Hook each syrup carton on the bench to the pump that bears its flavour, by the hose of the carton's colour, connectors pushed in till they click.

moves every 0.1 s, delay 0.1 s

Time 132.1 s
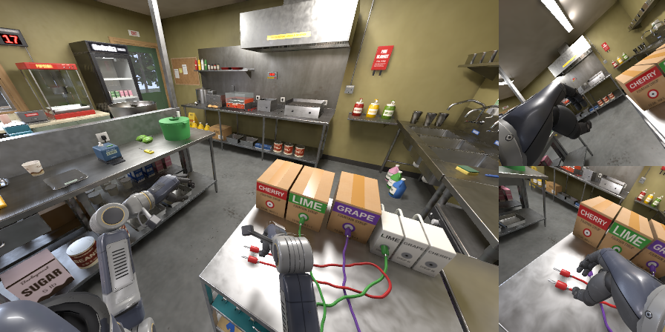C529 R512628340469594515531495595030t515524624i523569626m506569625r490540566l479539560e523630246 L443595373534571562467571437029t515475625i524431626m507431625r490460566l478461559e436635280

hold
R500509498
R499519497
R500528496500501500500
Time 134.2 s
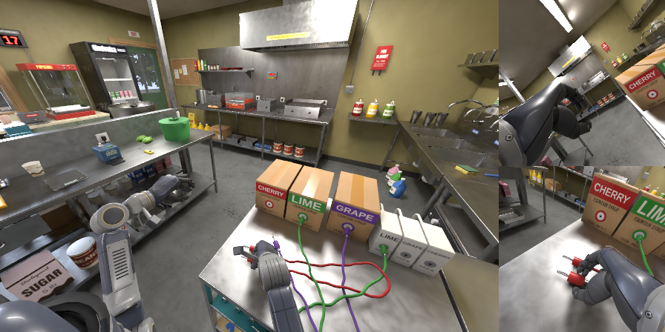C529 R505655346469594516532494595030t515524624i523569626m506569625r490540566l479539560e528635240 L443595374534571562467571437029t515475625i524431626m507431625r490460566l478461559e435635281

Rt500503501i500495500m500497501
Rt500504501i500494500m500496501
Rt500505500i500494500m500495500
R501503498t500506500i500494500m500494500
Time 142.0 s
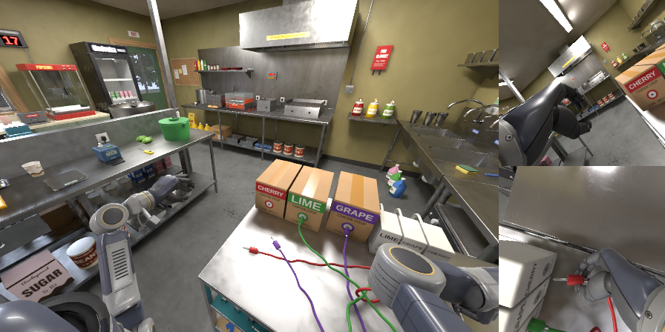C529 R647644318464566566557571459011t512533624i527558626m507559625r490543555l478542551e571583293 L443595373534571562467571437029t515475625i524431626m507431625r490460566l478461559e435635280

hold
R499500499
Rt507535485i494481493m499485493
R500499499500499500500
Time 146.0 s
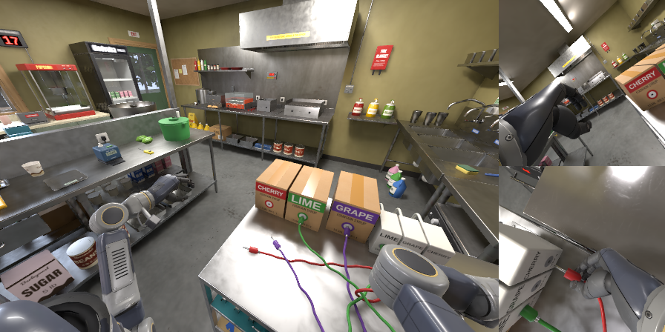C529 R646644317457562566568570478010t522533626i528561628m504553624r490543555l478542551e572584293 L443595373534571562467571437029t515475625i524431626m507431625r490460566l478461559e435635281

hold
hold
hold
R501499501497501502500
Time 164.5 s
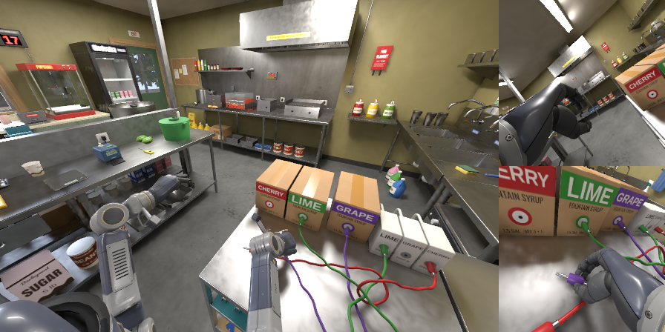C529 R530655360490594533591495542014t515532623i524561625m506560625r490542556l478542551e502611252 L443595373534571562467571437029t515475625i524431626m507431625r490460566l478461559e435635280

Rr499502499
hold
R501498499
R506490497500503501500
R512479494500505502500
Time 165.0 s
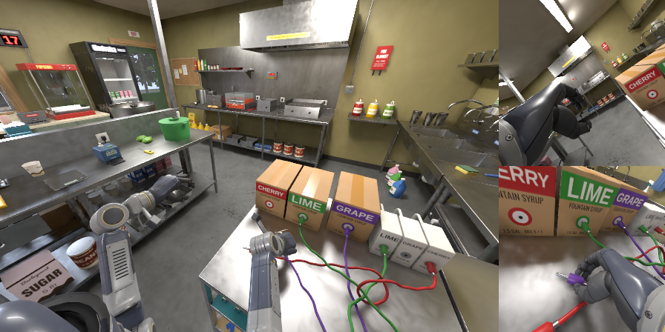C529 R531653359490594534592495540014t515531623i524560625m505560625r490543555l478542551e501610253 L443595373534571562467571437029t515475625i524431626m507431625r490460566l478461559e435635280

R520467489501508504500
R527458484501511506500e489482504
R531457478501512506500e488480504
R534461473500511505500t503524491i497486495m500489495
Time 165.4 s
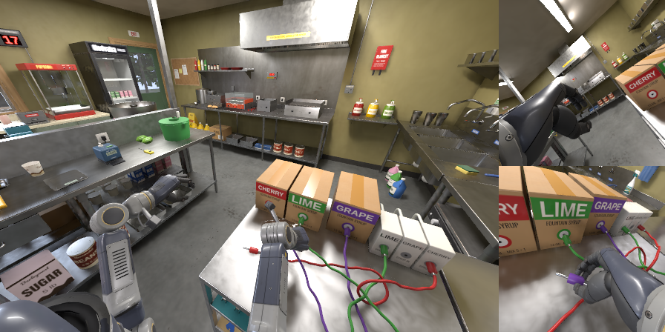C529 R541636353488592537597502526014t515531623i524560625m505560625r490543555l478542551e497604253 L443595373534571562467571437029t515475625i524431626m507431625r490460566l478461559e435635280

R538466472500511506500t503527489i497485494m500487494
R542471473501512506500t504530487i497483493m500486493
R546477473501513506500e501484516
R548482474500514506500e504483521
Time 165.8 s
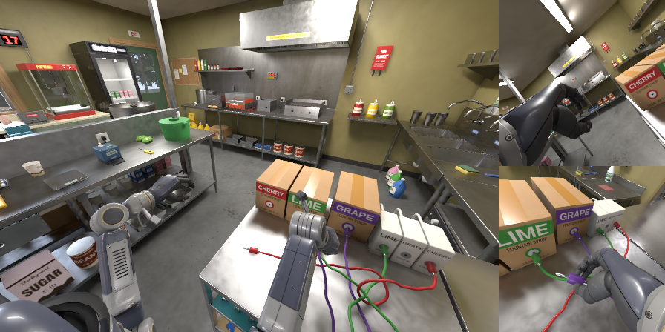C529 R559623342486591540599511508013t515532623i525560625m506560625r490543555l478542551e495598258 L443595373534571562467571437029t515475625i524431626m507431625r490460566l478461559e435635280

R551487475500514507500e510485526
R552491476501513507500e515485529
R553494478501514506500e519486530
R554497479500514506500
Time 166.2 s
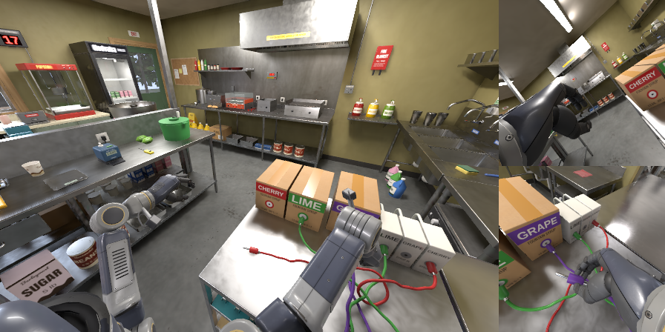C529 R582619332486589544597522487013t515532623i525560625m506560625r490543555l478542551e501591270 L443595373534571562467571437029t515475625i524431626m507431625r490460566l478461559e435635280

R554502479501514507500
R553508481501514507500
R552516484501515507500e537494528
R549524488501514507500e538497524
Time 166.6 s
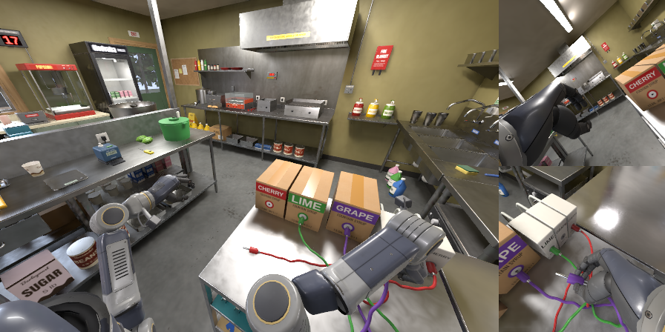C529 R603621325486587547590531469013t516532623i525560625m506560625r490543555l478542551e512588281 L443595373534571562467571437029t515475625i524431626m507431625r490460566l478461559e435635280

R546531492501513506500e539503519
R543535494501513506500
R538532499501512505500
R534526503500510504500
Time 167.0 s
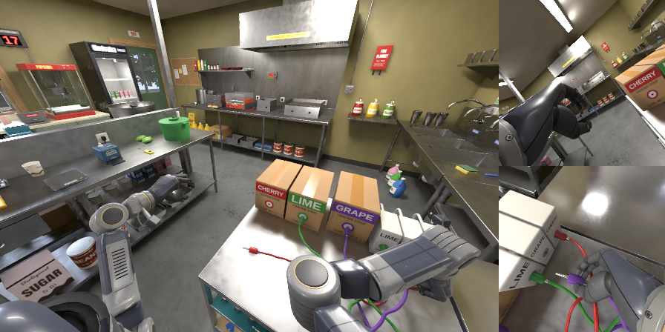C529 R624637323488585551577541451013t516532623i525560625m506560625r490543555l478542551e534589291 L443595373534571562467571437029t515475625i524431626m507431625r490460566l478461559e435635280

R525518505500507503500
R516511504501504502500t503532486i496483493m499484492
R508505501501502501500
hold
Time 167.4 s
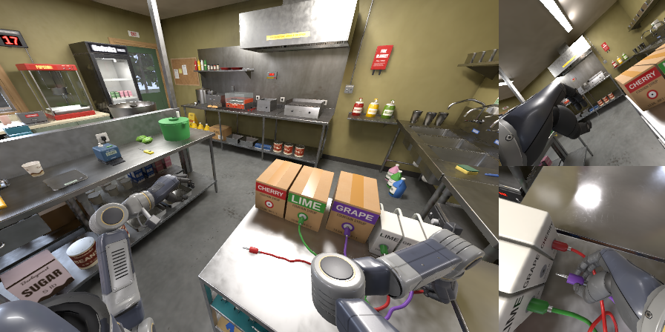C529 R632643325488584553571544445012t516532623i526559625m505559625r490543555l478542551e543590292 L443595373534571562467571437029t515475625i524431626m507431625r490460566l478461559e435635280

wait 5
R500500499
hold
hold
R502500502501499499500
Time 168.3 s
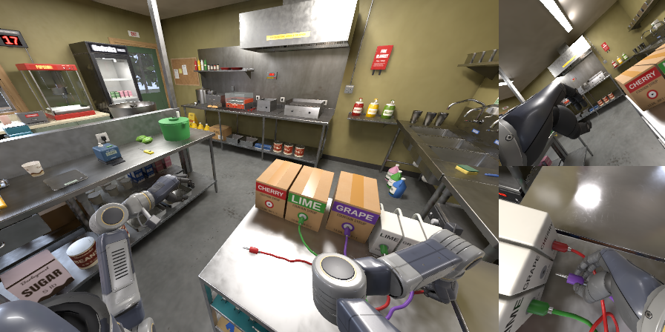C529 R632643325489584553571544445012t516532623i526559625m505559625r490543555l478542551e543590292 L443595373534571562467571437029t515475625i524431626m507431625r490460566l478461559e435635280

R504500506503498498500
R505500508504497498500
R505500507503498499500
R504499505502499499500
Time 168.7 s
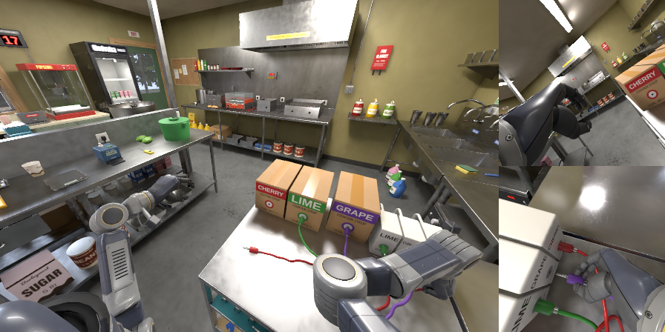C529 R634643329489582556574544449012t516532623i526559625m505559625r490543555l478542551e544591292 L443595373534571562467571437029t515475625i524431626m507431625r490460566l478461559e435635280

R504499505
R503500504e505496502
R503500504
R503499505
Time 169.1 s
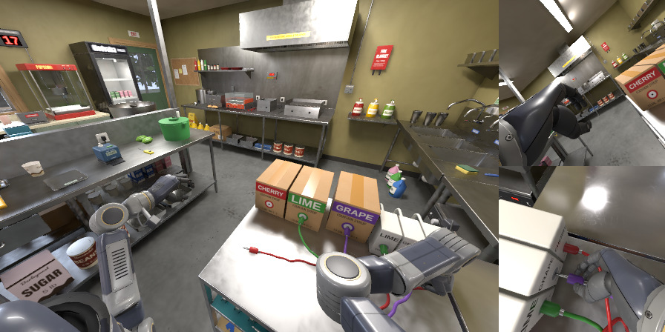C529 R635643331489582556574544450012t516532623i526559625m505559625r490543555l478542551e545590293 L443595373534571562467571437029t515475625i524431626m507431625r490460566l478461559e435635280

R504499504
R502500502
hold
hold
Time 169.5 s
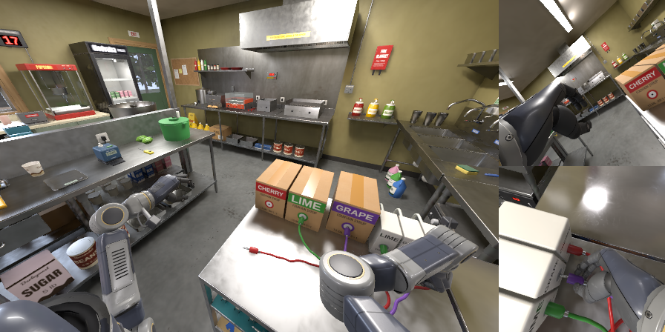C529 R636643333489582556574544450012t516532623i526559625m505559625r490543555l478542551e546589293 L443595373534571562467571437029t515475625i524431626m507431625r490460566l478461559e435635280

hold
R502500505t506543476i494477490m500478488
R504500510t506546473i493475488m500476486
R503499512i494474488
R502499513t507546472m500475486
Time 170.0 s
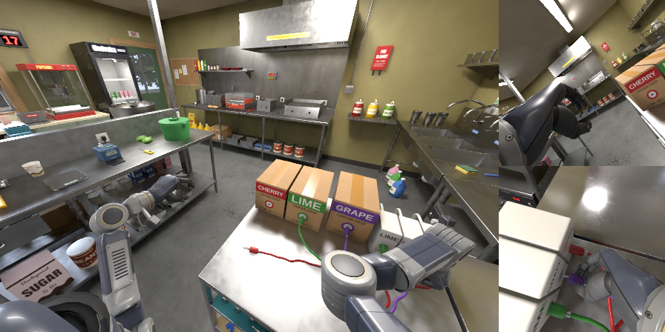C529 R637642335490582556574544450011t515533623i524559625m504559625r490543555l478542551e548589294 L443595374534571562467571437029t515475625i524431626m507431625r490460566l478461559e435635281

R502499513
R502498514
R502499515
R500501515
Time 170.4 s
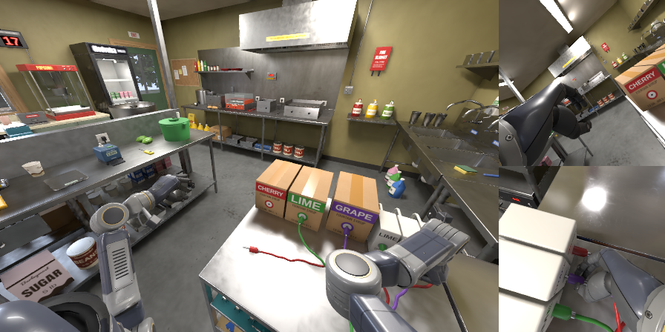C529 R638642338490583555574544449011t515534623i525559626m506560626r490543555l478542551e550589295 L443595374534571562467571438029t515475625i524431626m507431625r490460566l478461559e435635282

R497499514
R495498513
R496497513
R498496513
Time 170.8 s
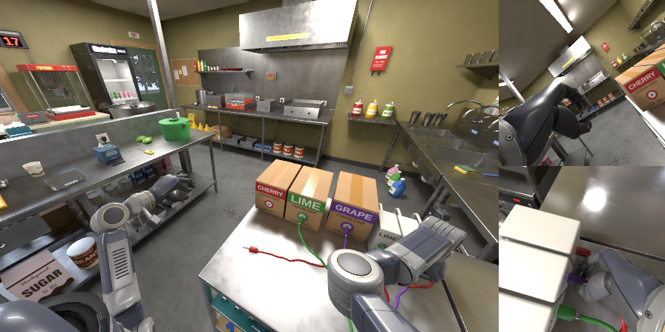C529 R638642339490583555573543448011t515535623i525560626m506561626r490543555l478542551e550589295 L443595374533571562467571438029t515475625i524431626m507431625r490460566l478461559e435635282

R498497512
R498499511
R499500506
R499502501
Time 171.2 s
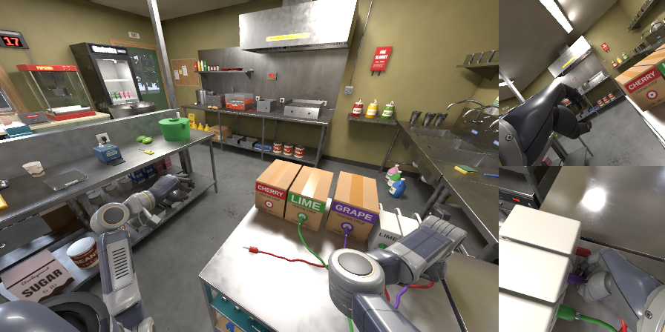C529 R639642339490583555573544448011t515534623i525560626m506561626r490543555l478542551e551589295 L443595374534571562467571437029t515475625i524431626m507431625r490460566l478461559e435635282

R499502500
hold
hold
hold
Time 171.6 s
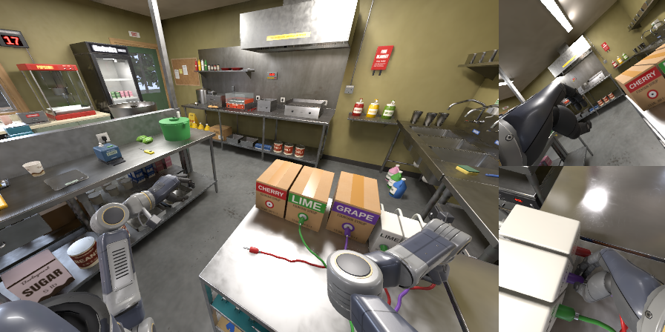C529 R639642337490582556574544449011t516534623i526559626m506560626r490543555l478542551e550589294 L443595374534571562467571437029t515475625i524431626m507431625r490460566l478461559e435635281

R499501501t502525490i496486495m499486494
R500500500t499500500i500500501m500499500
Rt500499500i500501500m500501500
Rt500498499i500502499m501503499
R499500499t500498499i500504499m500504499
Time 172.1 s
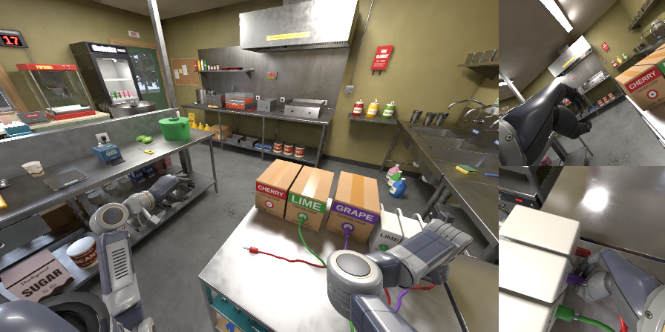C529 R639642337489582556574544450016t516531624i526561626m506562626r490543555l478542551e550589294 L443595373534571562467571437029t515475625i524431626m507431625r490460566l478461559e435635280

R500498498t500494500i500508500m500507500r500499502l500499501
R502487492t499493501i499509500m500507500r501496503l501497503e501491503
R503475484500499500500t499496501i498505500m500504500r500499505l500499504
R495467473501493498500i499501500r500499504l501499503
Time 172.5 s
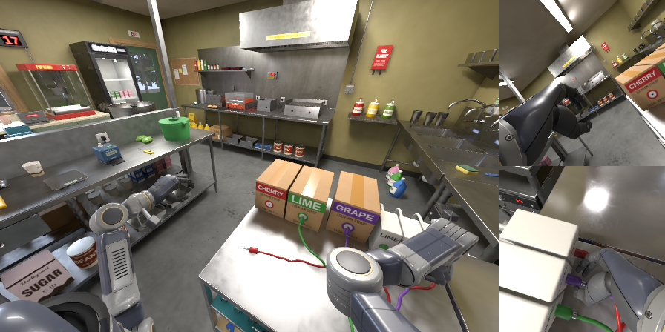C529 R639637334489582556575544450031t516525624i525570626m506570626r490540559l478540553e549586294 L443595373534571562467571437029t515475625i524431626m507431625r490460566l478461559e435635280

R484463465501487496500i499499500r500500506l501500506
R470469465501483495500m500499500
R461479469501482495500r500500504e464497494
R460487475501483495500l500500501e464500491
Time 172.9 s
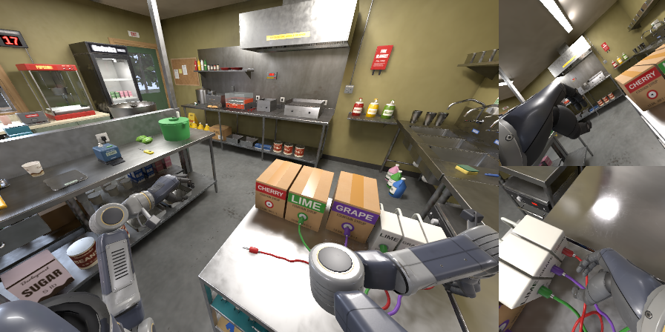C529 R627624320482582555587539470030t515525624i524569626m506569626r490540565l479539559e536584293 L443595373534571562467571437029t515475625i524431626m507431625r490460566l478461559e435635281

R465492481501486496500e470503490
R480497489500492498500
R495499496
R501500499
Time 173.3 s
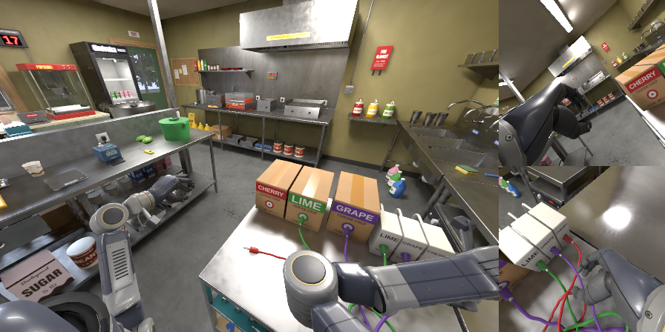C529 R618622315478582552592535482030t515525624i524569626m506569626r490540566l479539559e528585290 L443595373534571562467571437029t515475625i524431626m507431625r490460566l478461559e435635280

R502500499500500500500
hold
hold
R502497498499498499500
R505495497498496497500
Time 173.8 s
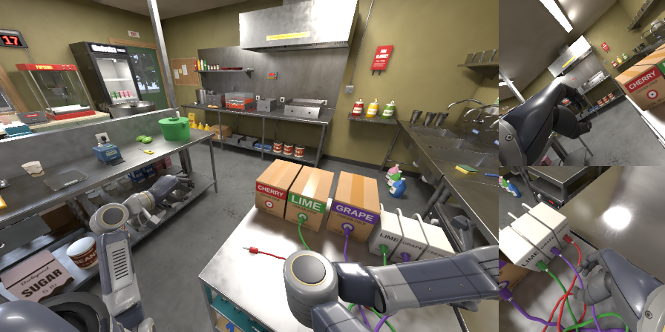C529 R618622315478582552592535482030t515525624i524569626m506569626r490540566l479539559e528585290 L443595373534571562467571437029t515475625i524431626m507431625r490460566l478461559e435635280

R507493496498494495500
R509491495497492493500e508509500
R510488494496490492500e510512500
R512486493495488490500e512512500
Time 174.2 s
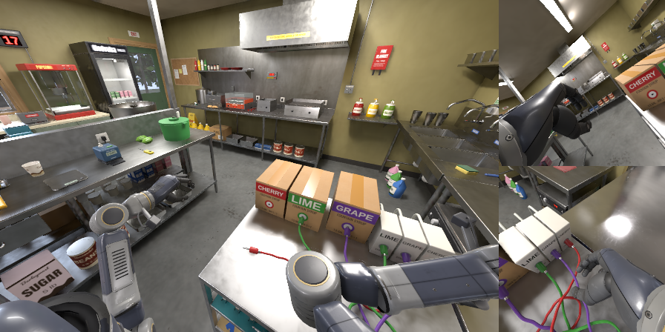C529 R621618313481587546596526491030t515525624i524569626m506569626r490540566l479539559e531588290 L443595373534571562467571437029t515475625i524431626m507431625r490460566l478461559e435635280

R513485492493486489500e514513500
R513483491491484488500e516513500
R513481492490482486500e517514499
R513478493489480483500e518517497
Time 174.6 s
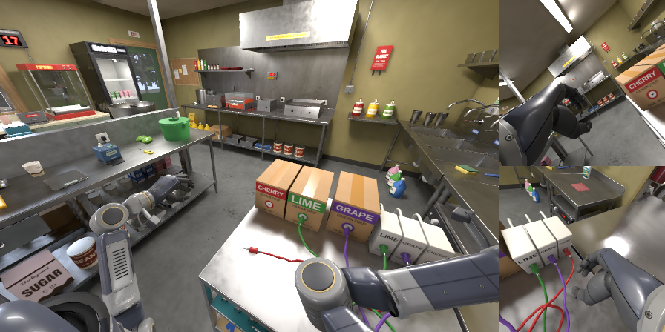C529 R627611310488594531599509512030t515525624i524569626m506569626r490540566l479539559e538594290 L443595373534571562467571437029t515475625i524431626m507431625r490460566l478461559e435635280

R512474497489479482500e520519496
R508471505491480482500e521519495
R503469515495482483500e520519493
R497469525498483484500e519518492
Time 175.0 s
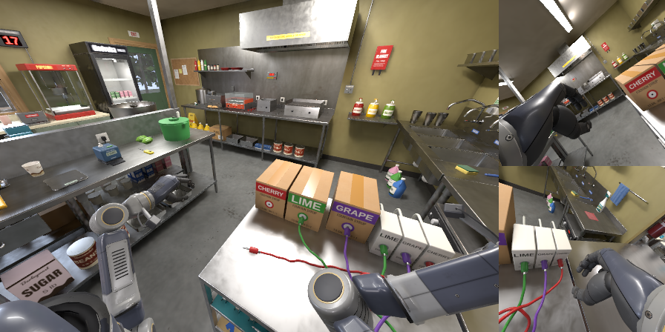C529 R632600310508598516590486542030t515525624i524569626m506569626r490540566l479539559e547602288 L443595373534571562467571437029t515475625i524431626m507431625r490460566l478461559e435635280

R489471531500483486500e519517491
R482475534500482487500e519517490
R475480536499481488500e518516489
R469486537499481489500e518516489
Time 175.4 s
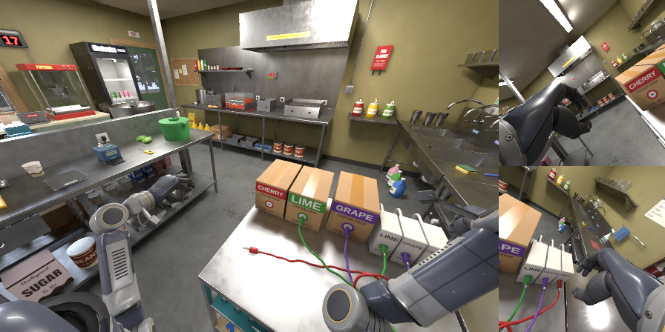C529 R626588325525595518570470564030t515525624i524569626m506569626r490540566l479539559e555609284 L443595373534571562467571437029t515475625i524431626m507431625r490460566l478461559e435635280

R462491538501483492500e517515488
R455496540503485496500e515514488
R449501540505486499500e513512488
R444508538505487503500e512512488
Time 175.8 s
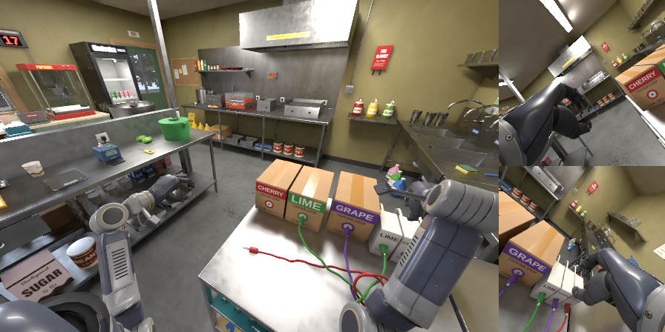C529 R608584343529592526548462579030t515525624i524569626m506569626r490540566l479539559e562615279 L443595373534571562467571437029t515475625i524431626m507431625r490460566l478461559e435635280

R439515534504487505500e512510488
R437523528502487507500e511510488
R437530521500488509500e510510488
R437537514497489510500e510509489
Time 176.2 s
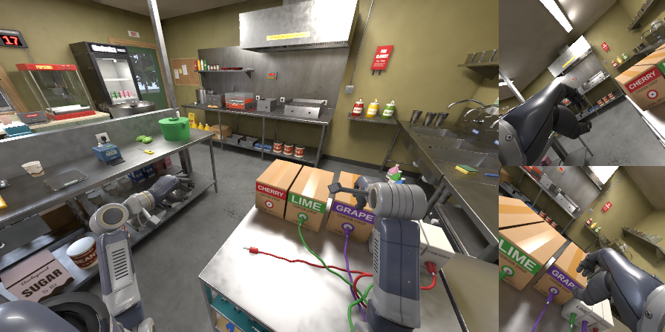C529 R580593358517593533535463586030t515525624i524569626m506569626r490540566l479539559e567620273 L443595373534571562467571437029t515475625i524431626m507431625r490460566l478461559e435635280

R439541507495490510500e510508489
R442545500494491511500e509507489
R446546494492493511500e508507489
R450547489491494511500e507505491
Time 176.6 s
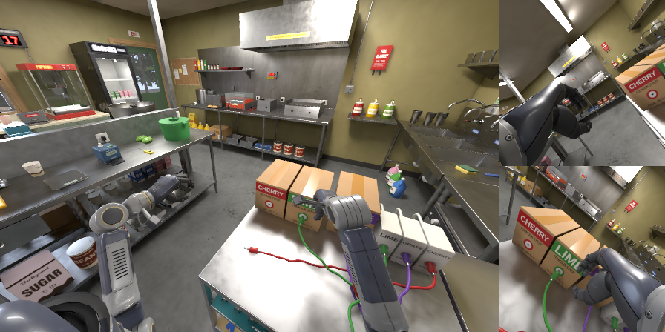C529 R553613360498597526526476593030t515525624i524569626m506569626r490540566l479539559e571623269 L443595373534571562467571437029t515475625i524431626m507431625r490460566l478461559e435635280

R454545486491495510500e506505491
R459541484492497509500e505504493
R464535485494499508500e505503494
R469529487496500508500e504502495
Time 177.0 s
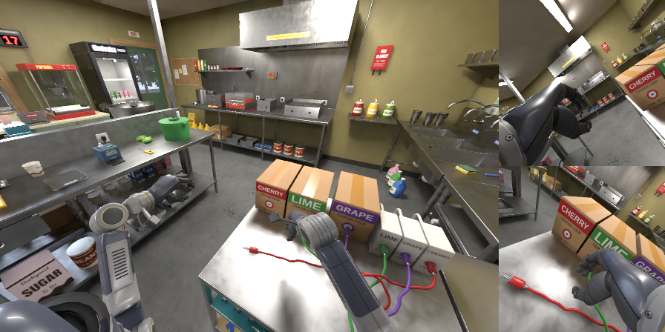C529 R532632353483598512523492597030t515525624i524569626m506569626r490540566l479539559e573625265 L443595373534571562467571437029t515475625i524431626m507431625r490460566l478461559e435635280

R473523490499501507500e503502496
R476517493501502506500e502502497
R479512495502502506500e501501498
R483509496502501505500e501501498
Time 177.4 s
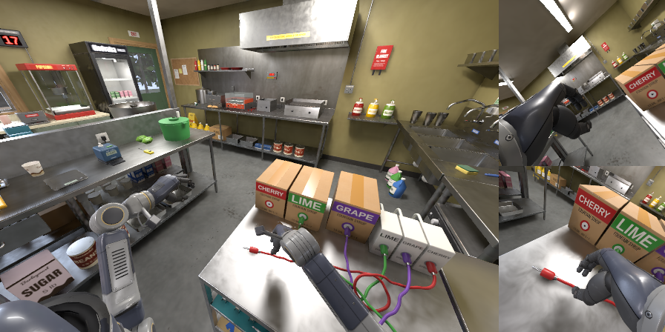C529 R520642350474596511526496596030t515525624i524569626m506569626r490540566l479539559e574626263 L443595373534571562467571437029t515475625i524431626m507431625r490460566l478461559e435635280

R487506496502501504500e500501498
R491504496501501503500e500500499
R495502497501500502500e501500500
R498500499
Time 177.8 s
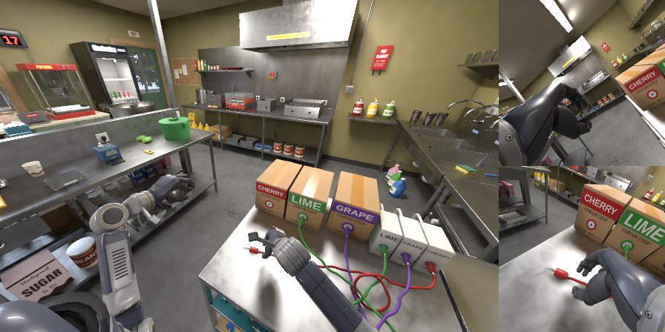C529 R514645349469594514528495596030t515525624i524569626m506569626r490540566l479539559e575626263 L443595373534571562467571437029t515475625i524431626m507431625r490460566l478461559e435635280

R500499499
hold
hold
hold
R493504505
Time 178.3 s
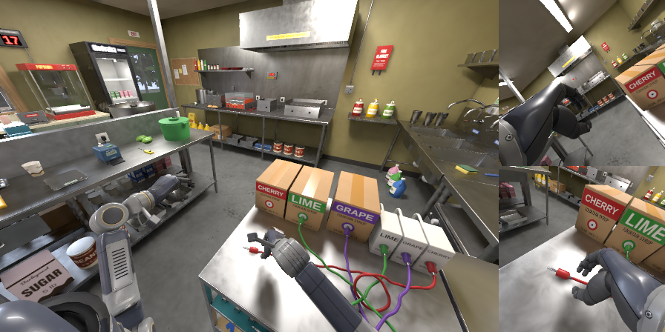C529 R514645349468594514527495596030t515525624i524569626m506569626r490540566l479539559e575626263 L443595373534571562467571437029t515475625i524431626m507431625r490460566l478461559e435635281

R486511512
R483517515
R486520513
R492516506
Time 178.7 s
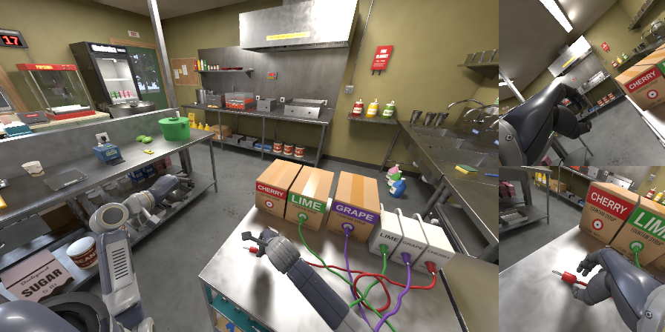C529 R508651354469594514527495596030t515525624i524569626m506569626r490540566l479539559e570625267 L443595373534571562467571437029t515475625i524431626m507431625r490460566l478461559e435635280

R498510500
R500505498
hold
hold
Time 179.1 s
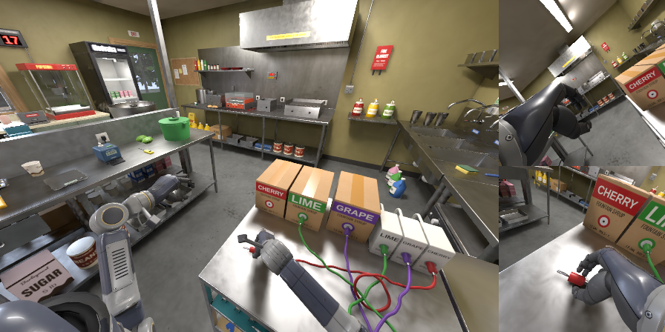C529 R506655356468594514527495596030t515525624i524569626m506569625r490540566l479539559e569625267 L443595373534571562467571437029t515475625i524431626m507431625r490460566l478461559e435635281

Rt500504500i500494500m500495500
hold
Rt500504500i500494500m500495500
R501501498t500504500i500493500m500495500
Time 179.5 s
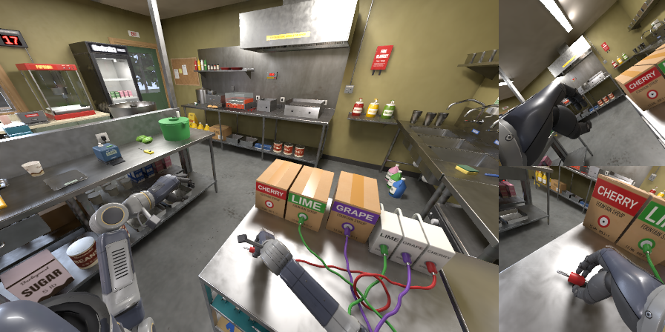C529 R506655356468594514527495596021t515528624i524564626m506564625r490540566l479539559e569625267 L443595373534571562467571437029t515475625i524431626m507431625r490460566l478461559e435635280

Rt500504500i500493500m500495500
Rt500499500i500499499m500495500
Rt500502499i499496498m500499499
Rt501515496i498491497m500495497r500500499l500500499
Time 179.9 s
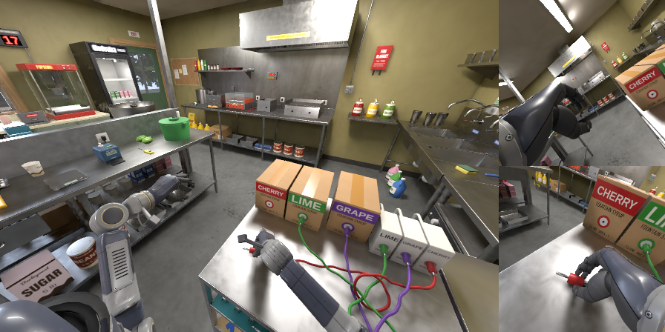C529 R506655356468594514527494596019t515527625i524561626m506561625r490540566l479539559e569625267 L443595373534571562467571437029t515475625i524431626m507431625r490460566l478461559e435635281

R500501499t503528490i498485495m499490495r500500497l500500497
Rt504535485i497481493m499486493l501500497
Rr500500497
Rr500500497l501501498
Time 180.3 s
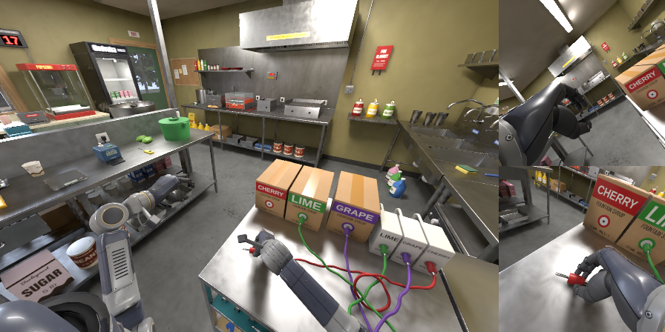C529 R506655356468594514527495596014t515531624i525560626m506560624r490540563l479539556e569625267 L443595373534571562467571437029t515475625i524431626m507431625r490460566l478461559e435635281

Rt504532486l501501498
Rr500500497l500500498
Rl500500498
Rr500501497l500500498
hold
Rt505532486i495481492r500501498l500501498
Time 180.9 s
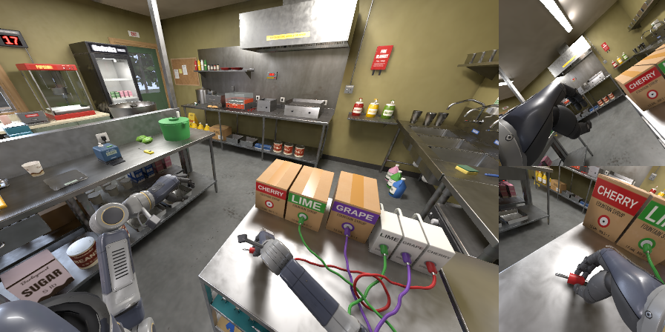C529 R506655356468594514527495596014t515531624i525560626m506560624r490541557l479540552e569625267 L443595374534571562467571437029t515475625i524431626m507431625r490460566l478461559e435635281

hold
hold
R501493499500505500500r499501499l500501499
R501485499500511500500
R502478501501518499500t505529488i496482493m500488495r499501499
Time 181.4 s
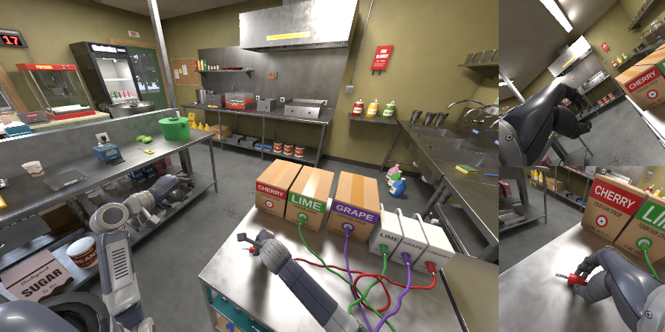C529 R506652356469594517535495593014t515531624i525560626m506560624r490542556l478542551e568625268 L443595373534571562467571437029t515475625i524431626m507431625r490460566l478461559e435635280

R503477503501523499500t504523492i497485495m500491497r500501499e484487518
R504484505500526500500t505525491i497485494m499490496e481486519
R505493506500526500500t505528489i496483493m499488494r500501500e477487517
R505497506500526499500t506531487i495481492m499486493e475487516
